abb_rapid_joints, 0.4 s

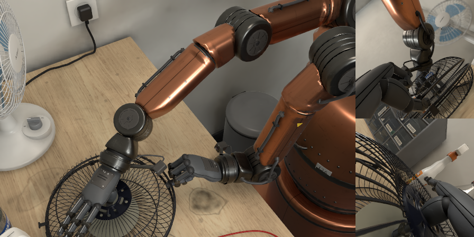R joints -7 77 -13 40 67 21 -86, 778 -29 50, 36 21 -91, 78 46 42, 81, tips 12 -8 104, 22 121 81, 4 129 85, -14 122 82. L joints -29 70 -21 105 5 -86 -1, 615 -37 72, 86 -23 -46, -44 12 -89, 8, tips 13 -14 104, 17 -35 53, 4 -34 54, -9 -31 49. Torso joints 52. Camera 842 400 843, -33 -56 -76, -86 51 0
T_ROB_R: MoveAbsJ [-6.8,76.7,-12.8,39.9,67.0,21.1,-85.8], vmax, fine, tool0;
T_ROB_R: g_MoveTo 80.6;
T_ROB_R: Set_thumb [12.1,-7.9,104.0];
T_ROB_R: Set_index [22.4,121.1,81.0];
T_ROB_R: Set_middle [3.8,129.0,85.1];
T_ROB_R: Set_ring [-14.4,121.5,81.6];
T_ROB_L: MoveAbsJ [-29.4,70.0,-20.8,104.7,5.4,-85.9,-0.7], vmax, fine, tool0;
T_ROB_L: g_MoveTo 8.1;
T_ROB_L: Set_thumb [12.7,-13.8,104.5];
T_ROB_L: Set_index [17.2,-35.1,53.3];
T_ROB_L: Set_middle [4.4,-34.0,53.7];
T_ROB_L: Set_ring [-8.7,-31.2,49.1];
Set_torso [52.3];

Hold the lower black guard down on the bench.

T_ROB_R: MoveAbsJ [-1.9,73.9,-1.7,42.3,71.0,23.8,-101.3], vmax, fine, tool0;
T_ROB_R: Set_thumb [12.5,-10.3,103.3];
T_ROB_R: Set_index [23.1,121.6,80.3];
T_ROB_R: Set_middle [3.8,128.3,85.5];
T_ROB_R: Set_ring [-14.7,120.6,82.1];
T_ROB_L: MoveAbsJ [-29.2,70.3,-20.7,104.5,5.4,-85.2,-0.7], vmax, fine, tool0;
T_ROB_L: g_MoveTo 6.1;
T_ROB_L: Set_thumb [12.9,-15.9,104.1];
T_ROB_L: Set_index [17.0,-34.6,53.8];
T_ROB_L: Set_middle [4.5,-33.7,54.2];
T_ROB_L: Set_ring [-8.7,-30.6,49.7];
